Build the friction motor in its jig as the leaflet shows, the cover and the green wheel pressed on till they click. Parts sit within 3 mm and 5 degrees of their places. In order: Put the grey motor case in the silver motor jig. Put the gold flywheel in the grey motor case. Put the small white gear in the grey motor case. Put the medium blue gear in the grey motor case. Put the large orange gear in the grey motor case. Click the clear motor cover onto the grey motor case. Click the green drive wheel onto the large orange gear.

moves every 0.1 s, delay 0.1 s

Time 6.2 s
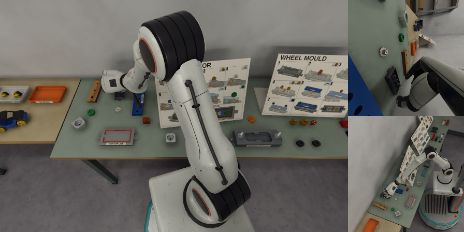C557 R423676414489566575401500486041t522523677i522610678m509562605r486557594l470555585e499551318

hold
R501499499500500500500
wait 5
R502498499
hold
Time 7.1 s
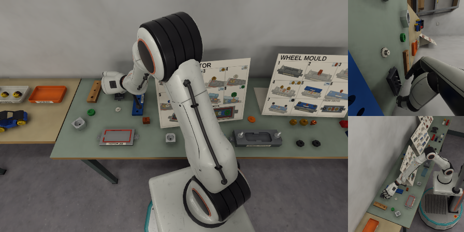C557 R422677414489565575401500486041t522523677i522610678m509562605r486557594l470555585e498552318

hold
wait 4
R498502497
R495505494
R496509495500499500500
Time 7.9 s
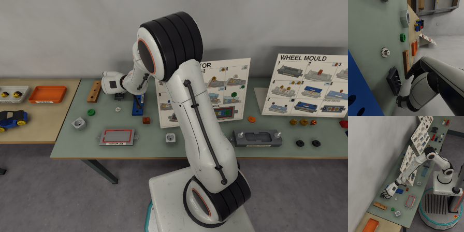C557 R422677414489565575401500486041t522523677i522610678m509562605r486557594l470555585e498552318

R499512497
R500511499
R501506499
R501501499
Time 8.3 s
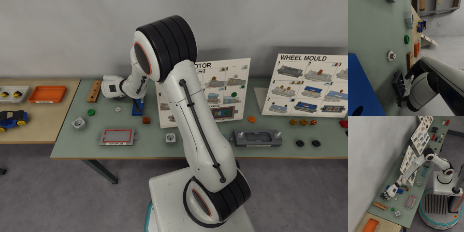C557 R421683412489566575401501485041t522523677i522610678m509562605r486557594l470555585e496555320

hold
hold
R501500500
R501501500
R501502500
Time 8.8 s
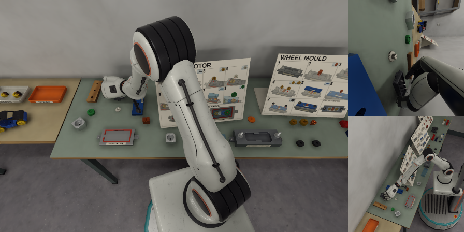C557 R421683412489565575401500485041t522523677i522610678m509562605r486557594l470555585e495555321

R501502499
R501502499
R501502499
R501499499
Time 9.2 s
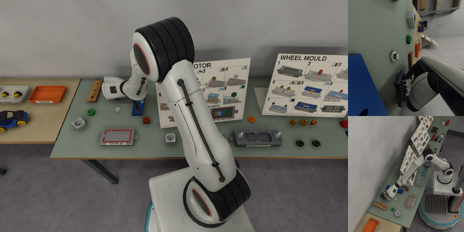C557 R421684412489565575401500485041t521523677i521610678m509562605r486557594l470555585e495556321

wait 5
Ri500501501
R501500500
hold
hold
Rt500504500i500496500
Rt500506500i500493499
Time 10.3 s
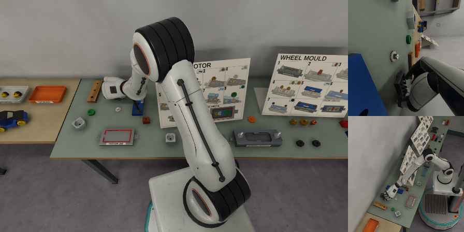C557 R421684412489565575401500485041t521523677i521610679m509562605r486557594l470555585e495556321

Rt500506500
Rt501505500i501493500
Rt501505500
Rt501505500i500495500
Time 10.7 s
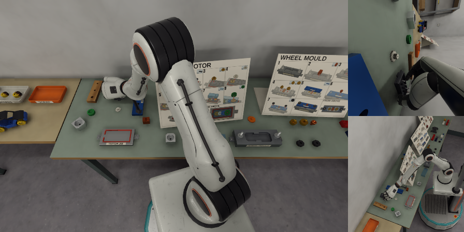C557 R421684413489565575401500485032t521529677i521605678m509561605r486557594l470555585e495556322

Rt500504500i500493500
Rt500505500i500493500
Rt501505500i501493500
Rt501501500i501495499
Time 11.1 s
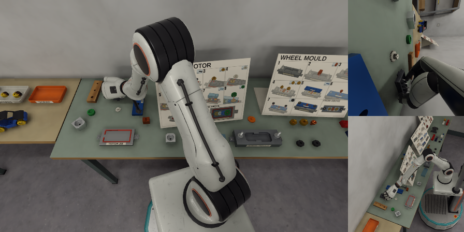C557 R420684413488565575401500485026t521534677i521601679m509561605r486557594l470555585e495556322

Rt501504499i501492498m500500499r500500498l501500498
Rt501508498i501488497m500500496r500500496l501500496
Rt501510498i501488498m500500495r500500496
Rm500500495r500500496l501501496
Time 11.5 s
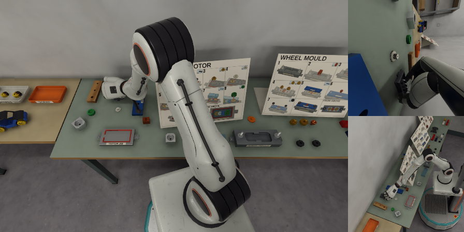C557 R421684413488565575401500485025t521534677i521598678m509561602r486557591l470556582e495556322

Rt502511498m500500495r500500496l501501496
Rm500500496r500500496
Rm500500496r500501496l500501497
R501499499t502510498m500500496r500501496l500501497
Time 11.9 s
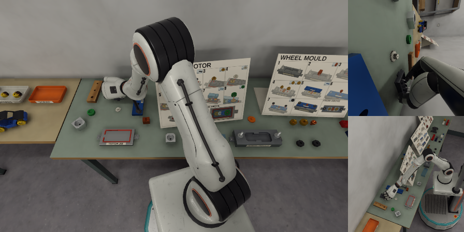C557 R421684413488565575401500485024t521534677i521598678m509562596r486557586l470557578e495556322

R501494499499499500500m500500496r500501496l500501497
R502489498498498499500t501510498m500501496r499501497l500501497
R501483496497495498500
R498481493497491497500m500502498r499502498l500501498
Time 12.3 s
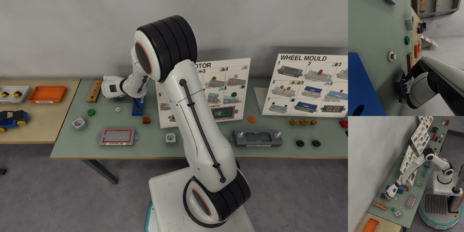C557 R421682411487567573402501482025t522534677i521598678m509562591r486558581l469558574e496554320

R495479492499487496500
R492479490501484496500
R491480488501482496500r500502499
R491481488501482497500
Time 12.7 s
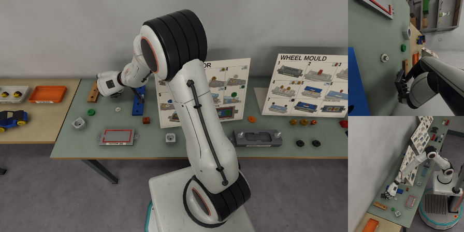C557 R417673407476568569408507462026t521534677i521598678m509564589r486560580l469559572e500550317

R493482489502482498500
R495483488501482498500
R498485487500481498500
R499486486499481499500
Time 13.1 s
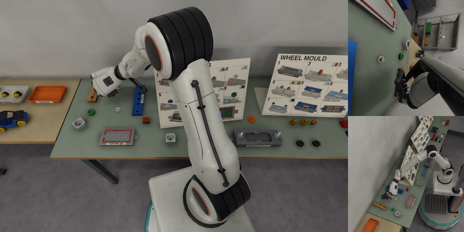C557 R413666401461567563422512438026t521534677i521598678m509564589r486561579l469559572e502549316

R501488485498481499500
R504490484498481499500
R506492483497481500500
R506493483496481500500
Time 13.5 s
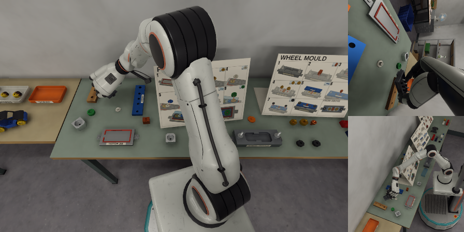C557 R413661393444569546446512417026t521534677i521598678m509564589r486561579l469559572e504549318

R507494482496481500500
R509496482497481500500
R509497482497481500500
R510497481497481500500
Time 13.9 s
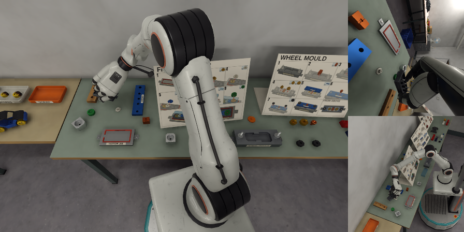C557 R416659384433570525472508404026t521534677i521598678m509564589r486561579l469559572e504552322

R510499481497481500500
R510499482498481500500t499510498
R509500482499481500500
R509500483499481500500
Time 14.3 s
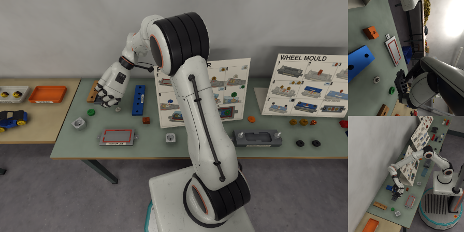C557 R420659376429570507496507400025t521534676i521598678m509564589r486561579l469559572e503555324

R509501483499481500500
R509501483500481500500
R508500484501480500500
R507500485502480500500
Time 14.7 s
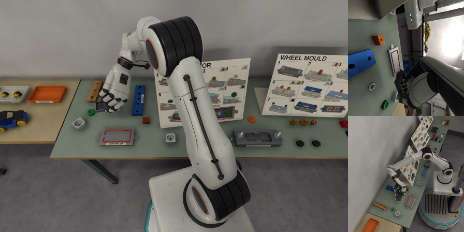C557 R424660368429570488524508403025t520534676i521598678m509564589r486561579l469559572e500557326

R506500486502481500500
R506501486502481499500
R506501487503481499500
R505501488503481500500
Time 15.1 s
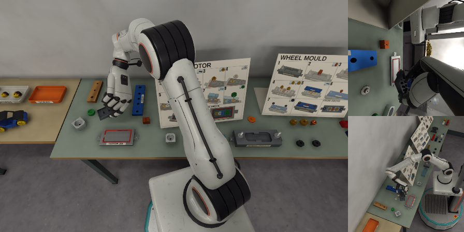C557 R427660361435571471551512415025t520534676i521598678m509564589r486561579l469559572e496560327

R504500489503481500500
R504501490504481500500
R503501490504482500500
R503501490504481500500
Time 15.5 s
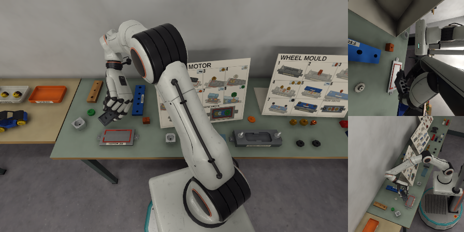C557 R429661356445572459572517433025t520534676i521598678m509564589r486561579l469559572e492561325

R503501491504481499500
R502501492504482499500
R502501493503482499500
R502501493503481500500
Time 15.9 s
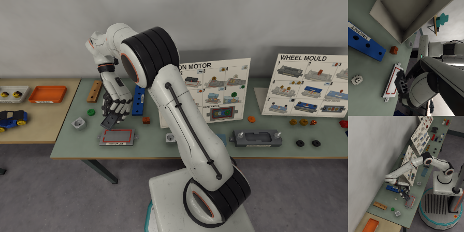C557 R431662352458575449588520457025t520534676i521598678m509564589r486561579l469559572e488561322

R501502494503481500500
R501501494503482499500
R500502494503482499500
R500501494503482499500
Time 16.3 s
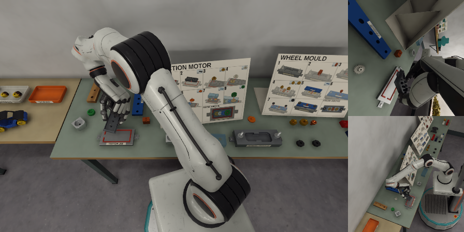C557 R432663349474578443597521485025t520534676i521598678m509564589r486561579l469559572e483562319

R500501495503482499500
R500502495503481499500
R500502496502481498500
R499502496502482498500
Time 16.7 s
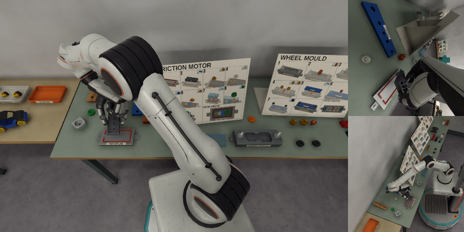C557 R433665348492580441597520514025t520534676i521598678m509564589r486561579l469559572e479562315

R499502496502482498500
R499502495502482498500
R498502496501482498500
R498502496501482497500
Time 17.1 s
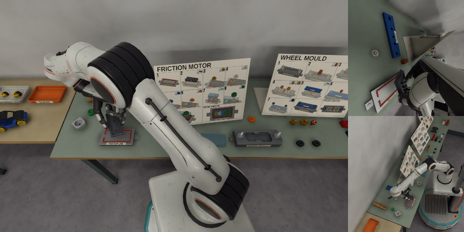C557 R433666346511581443590516541025t520534676i521598678m509564589r486561579l469559572e475562311

R498503496501482497500
R498503497501482497500
R498503497501482496500
R498503496501482496500t502510498
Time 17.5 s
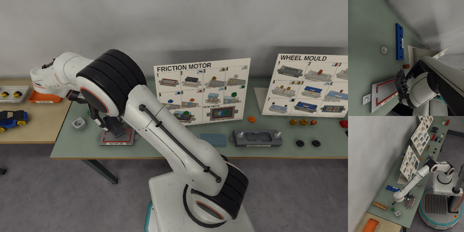C557 R433668346533580451574511567025t520534676i521598678m509564589r486561579l469559572e470563305

R497504496500482496500
R497504497500483495500
R498504496500483495500
R498504496500482495500
